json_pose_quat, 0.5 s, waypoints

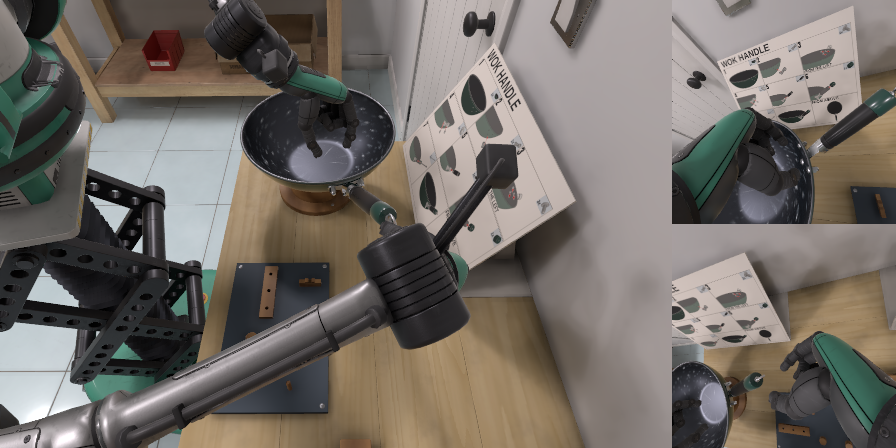R 498 -356 262, -5 86 -51, 69 -34 -64, 19, tips 15 23 124, 15 70 126, 7 44 74, -10 40 66, -22 39 59. L 478 -120 223, 3 -21 -98, -99 -11 -1, 21, tips 15 -21 125, 15 -72 125, 6 -43 74, -10 -40 66, -21 -40 59. Base. Camera 341 -603 646, 17 60 -78, 96 -29 -1
{"right": {"position": [0.498, -0.356, 0.262], "rotation": [0.466, -0.803, -0.334, -0.164], "gripper": 0.019, "thumb": [0.015, 0.023, 0.124], "index": [0.015, 0.070, 0.126], "middle": [0.007, 0.044, 0.074], "ring": [-0.010, 0.040, 0.066], "little": [-0.022, 0.039, 0.059]}, "left": {"position": [0.478, -0.120, 0.223], "rotation": [0.068, 0.740, -0.664, 0.084], "gripper": 0.021, "thumb": [0.015, -0.021, 0.125], "index": [0.015, -0.072, 0.125], "middle": [0.006, -0.043, 0.074], "ring": [-0.010, -0.040, 0.066], "little": [-0.021, -0.040, 0.059]}, "base": [0.000, 0.000, 0.000]}

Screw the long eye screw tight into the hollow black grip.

{"right": {"position": [0.495, -0.360, 0.264], "rotation": [0.465, -0.803, -0.334, -0.166], "index": [0.015, 0.070, 0.125], "ring": [-0.010, 0.041, 0.066]}, "left": {"position": [0.475, -0.117, 0.229], "rotation": [0.073, 0.736, -0.668, 0.080], "thumb": [0.016, -0.021, 0.124], "middle": [0.006, -0.044, 0.073]}}
